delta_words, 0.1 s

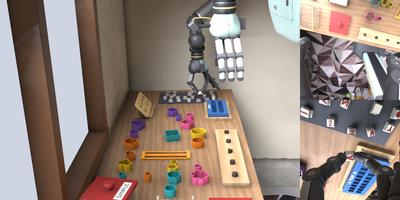R 201 651 1958, 3 100 -7, 95 -1 31, 11, tips 0 -15 145, 23 87 141, 0 13 147, -23 87 141. L 183 317 1127, 0 100 0, -8 0 100, 126, tips 0 76 145, 23 -74 147, 0 -74 147, -23 -74 147. Base. Camera 726, -2 33 94, 100 5 0

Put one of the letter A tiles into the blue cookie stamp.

R right 28 near 55 tipnear 3 cw 7 close 11t500504499i500500499m500494498r500500499 L right 0 tipaway 0 B500500500
